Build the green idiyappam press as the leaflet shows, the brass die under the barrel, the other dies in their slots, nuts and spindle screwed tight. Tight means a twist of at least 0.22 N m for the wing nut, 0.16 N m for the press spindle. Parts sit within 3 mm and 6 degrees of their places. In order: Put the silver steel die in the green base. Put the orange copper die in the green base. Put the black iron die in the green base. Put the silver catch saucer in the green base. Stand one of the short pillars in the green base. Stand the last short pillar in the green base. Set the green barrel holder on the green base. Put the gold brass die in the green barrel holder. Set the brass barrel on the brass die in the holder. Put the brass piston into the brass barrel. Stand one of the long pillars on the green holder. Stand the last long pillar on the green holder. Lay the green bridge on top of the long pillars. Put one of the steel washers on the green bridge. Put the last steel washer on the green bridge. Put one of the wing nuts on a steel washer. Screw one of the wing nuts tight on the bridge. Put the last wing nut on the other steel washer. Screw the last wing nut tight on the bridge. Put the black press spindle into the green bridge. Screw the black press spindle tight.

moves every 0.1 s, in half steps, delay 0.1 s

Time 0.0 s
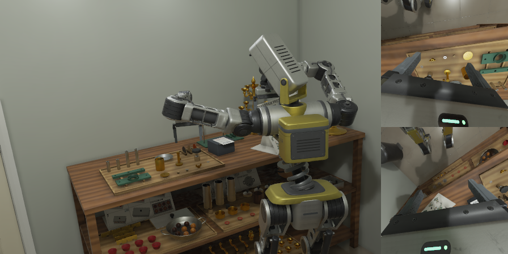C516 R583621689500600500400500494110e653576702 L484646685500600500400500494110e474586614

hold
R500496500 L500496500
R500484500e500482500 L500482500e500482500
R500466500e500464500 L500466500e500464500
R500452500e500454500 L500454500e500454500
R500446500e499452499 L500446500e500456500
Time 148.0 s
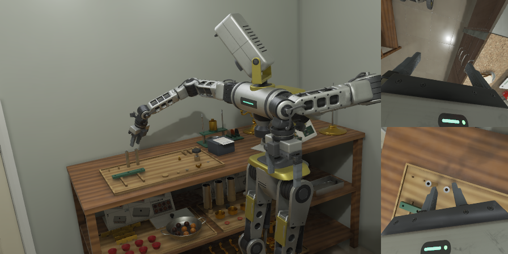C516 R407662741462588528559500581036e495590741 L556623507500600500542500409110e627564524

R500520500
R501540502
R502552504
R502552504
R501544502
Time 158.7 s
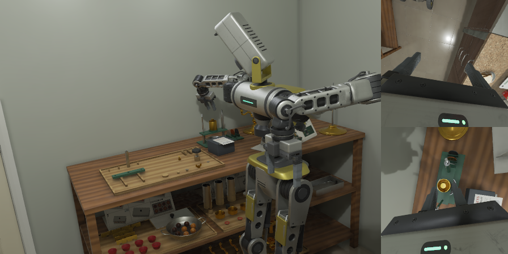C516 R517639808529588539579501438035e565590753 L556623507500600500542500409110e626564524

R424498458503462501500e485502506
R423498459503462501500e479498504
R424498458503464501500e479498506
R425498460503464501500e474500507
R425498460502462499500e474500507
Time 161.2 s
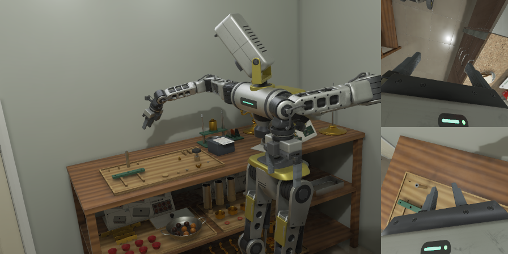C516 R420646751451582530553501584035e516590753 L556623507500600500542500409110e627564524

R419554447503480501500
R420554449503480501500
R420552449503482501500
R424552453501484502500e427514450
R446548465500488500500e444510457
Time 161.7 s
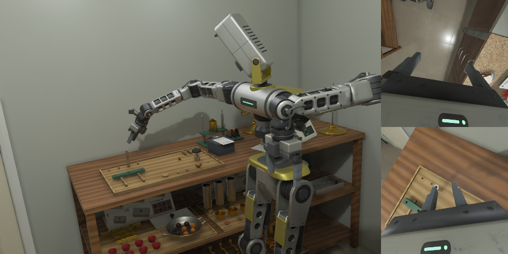C516 R399660738446581522538500593035e495593741 L556623507500600500542500409110e627564524

R470538482500494500500
R488522495
hold
hold
hold
R500524500
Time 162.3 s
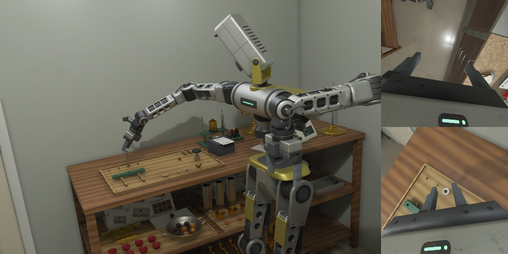C516 R395665735445581521535500594035e491595737 L556623507500600500542500409110e627564524

R500546500
R500554500500498500500
R500546500
R500538500
R500530500
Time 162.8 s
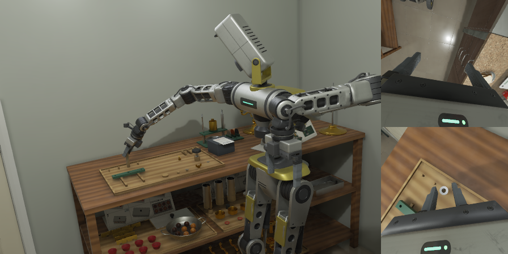C516 R395676735445581520535500594035e488599734 L556623507500600500542500409110e627564524

hold
R500504500
hold
R500500500500500500473
hold
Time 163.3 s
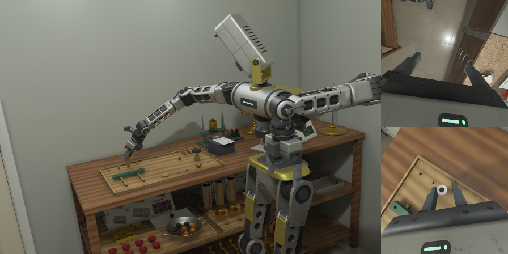C516 R395679735445581520535500594031e487600733 L556623507500600500542500409110e627564524

hold
hold
R500490500
R500472500
R500454500
R500446500
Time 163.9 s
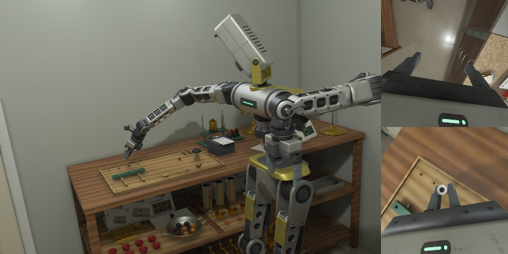C516 R395676735445581520535500594017e489598735 L556623507500600500542500409110e627564524

R500450500
R500458500
R500472500
hold
hold
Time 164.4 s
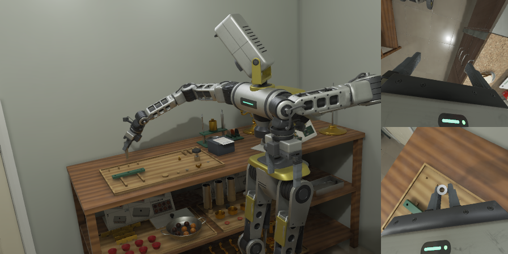C516 R395665736445581520535500594017e491595738 L556623507500600500542500409110e627564524

hold
R524490517500512500500
R553478533500524500500
R574470548501532502500
R584468554500536500500
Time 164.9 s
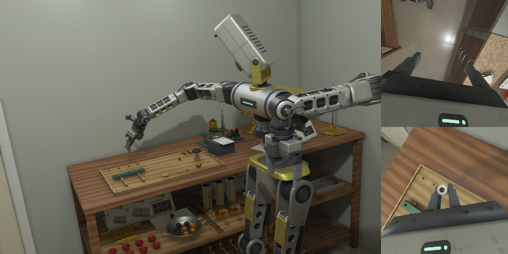C516 R402662740448581526545500589017e498593744 L556623507500600500542500409110e627564524

R590466557500538500500
R592466556500538500500
R592466556500538500500
R592466556499540498500
R592466556499540498500
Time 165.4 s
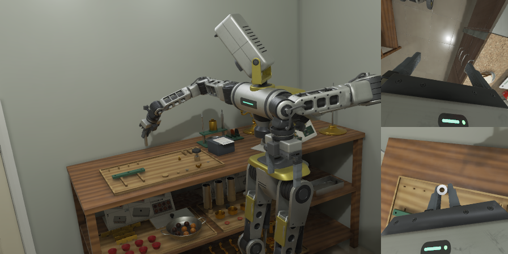C516 R426653755459581543573500569017e516590753 L556623507500600500542500409110e627564524

R592468556500540500500e565496521
R592468556500538500500e567500517
R594466555499538498500e565500512
R594466555499540498500e563498508
R593466554500540500500e564498506
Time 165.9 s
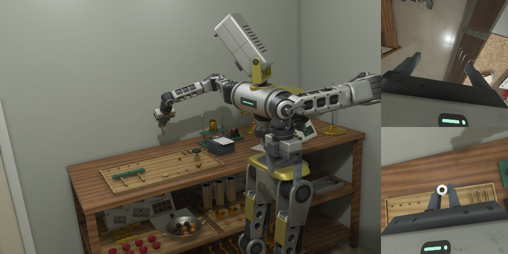C516 R450644770477581554592501539017e534589757 L556623507500600500542500409110e627564524

R593466554502538499500e557498502
R593466554501538497500e561496500
R594468553499540498500e557498498
R594466551500540500500
R592466552500538500500
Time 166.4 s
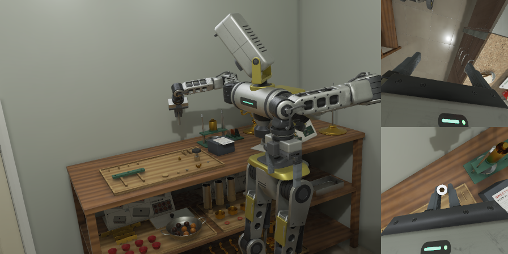C516 R475636784498581558600500504017e550588757 L556623507500600500542500409110e627564524

R592466552500538500500
R592466552500538500500e543498491
R587470547502536499500e540498491
R565488534502528499500e526500493
R540504520501516497500
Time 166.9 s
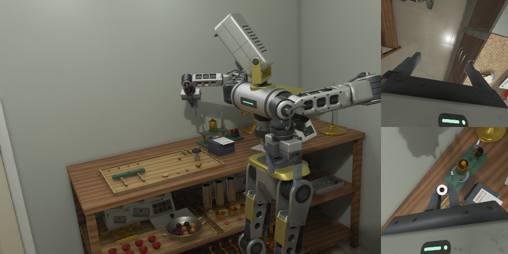C516 R499628797517581556596500470017e561587754 L556623507500600500542500409110e627564524

R516508510499508498500
R504504503500502500500
hold
hold
R507498519
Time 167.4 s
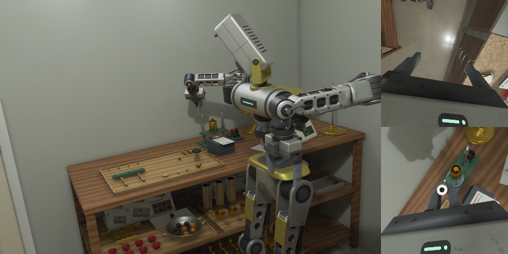C516 R502629798520581555594500466017e562587754 L556623507500600500542500409110e627564524

R514498540
R517500547
R515502542
R508504525
R502508508
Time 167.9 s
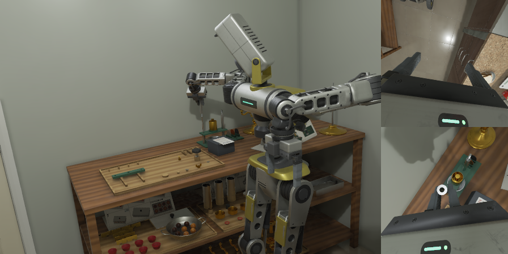C516 R505629808520581555594500466017e563587754 L556623507500600500542500409110e627564524

R500510500
R499510498
R500508500
R500508500
hold
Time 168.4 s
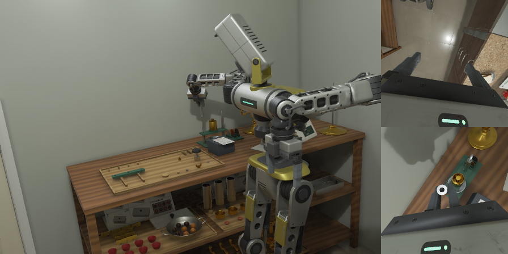C516 R505632808520581555594500466017e563587754 L556623507500600500542500409110e627564524

hold
hold
R499508498
R499518498
R499540498e498518501 Le500498500
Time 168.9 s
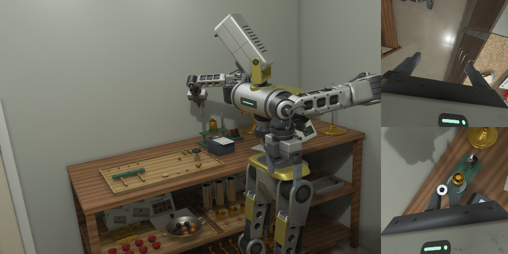C516 R505634808520581555594500466017e562588754 L556623507500600500542500409110e627564524

R500562500
R498578501
R500584500
R499580498e491526500
R499570498e489528501
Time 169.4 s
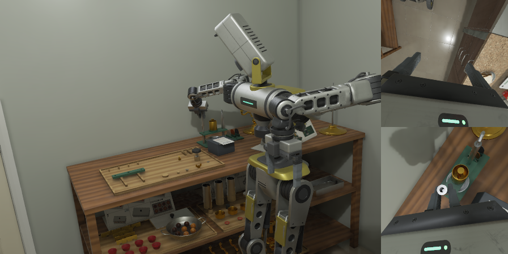C516 R505654808520581555594500466017e561594754 L556623507500600500542500409110e627564524

R499550498
R502528499
R502510499
hold
hold
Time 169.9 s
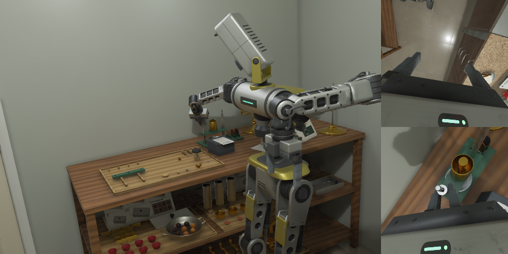C516 R505661808520581555594500466017e560596755 L556623507500600500542500409110e626564524

R500500500500500500512
hold
hold
hold
R498496496
R494476483
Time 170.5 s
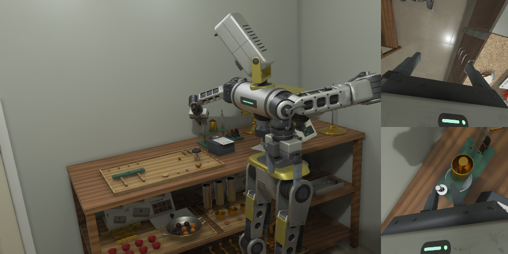C516 R505661808520581555594500466029e560596755 L556623507500600500542500409110e626564524

R486452464
R478434448500496500500
R470434441500492500516e503484501
R456464441499480498500e490492503
R445496445498468496500e482498505
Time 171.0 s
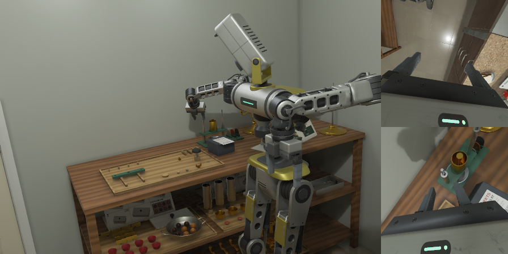C516 R498648795516581557596500473045e560592755 L556623507500600500542500409110e626564524

R440512448498462496500e482498505
R440516450499462498500e478500505
R440516448497462499500e478502505
R441516447497462499500e478500505
R441516447497462499500e475500504
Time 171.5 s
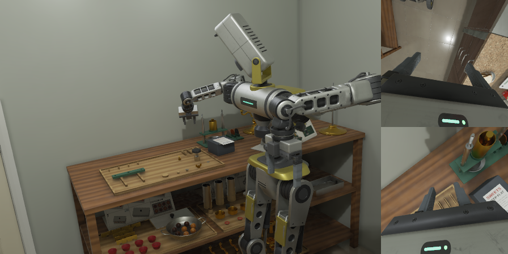C516 R482651781497582558600498508045e554592756 L556623507500600500542500409110e627564524

R441516447499462498500e473500505
R440516448499462498500e469500505
R441516447497462499500e468500503
R441514447497462499500e468498503
R440514445497462499500e465500502
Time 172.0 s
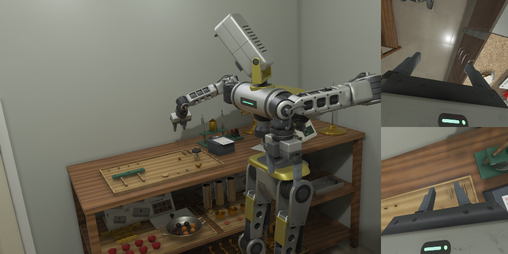C516 R466655767479583552591497542045e545592757 L556623507500600500542500409110e627564524

R442516444499462498500e462502501
R442516444499462498500
R443516446497460499500
R443514446497460499500
R442514444497462499500
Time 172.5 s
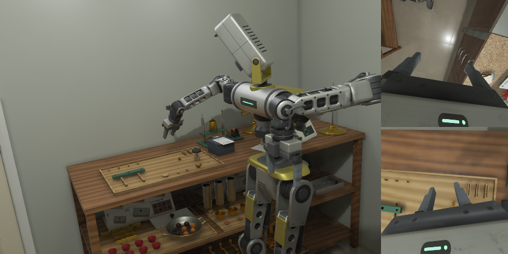C516 R451660752463584540570496571045e535592757 L556623507500600500542500409110e626564524

R442516444499462498500
R444516443499462498500
R444514443497462499500
R444514443497462499500
R444516443499462498500
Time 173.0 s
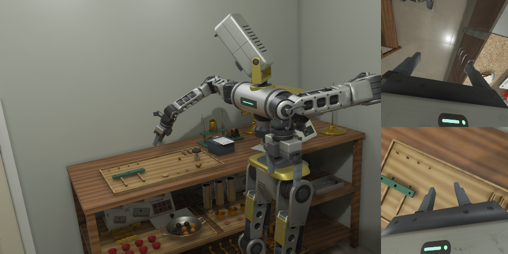C516 R436664737453585524541497591045e521591755 L556623507500600500542500409110e627564524

R446516442499462498500
R446514442497462499500
R447514444497462499500
R447514444497462499500
R446514442497462499500
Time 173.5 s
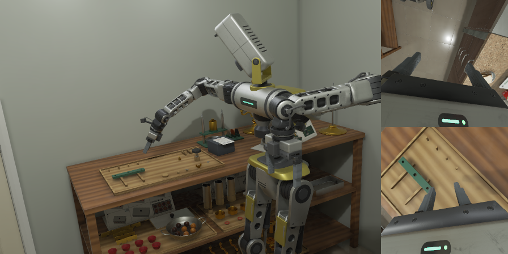C516 R421668722449586505507498600045e508592749 L556623507500600500542500409110e627564524

R446514442499462498500
R448514443499462498500
R448514443497462499500e443500464
R448514443498462501500
R448514448500464500500
